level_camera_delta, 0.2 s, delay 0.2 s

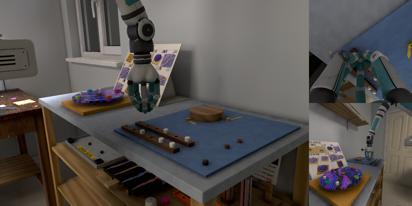R -42 227 848, 0 100 -1, 62 -1 -78, 9, tips 0 -12 146, 12 -4 147, 8 10 147, -7 10 148, -12 -4 146. Base. Camera 295, -1 24 97, 100 4 0

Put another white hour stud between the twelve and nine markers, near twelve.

R453494603501494500491t500508495i487505492m492490493r508488492l511504493 B500500500
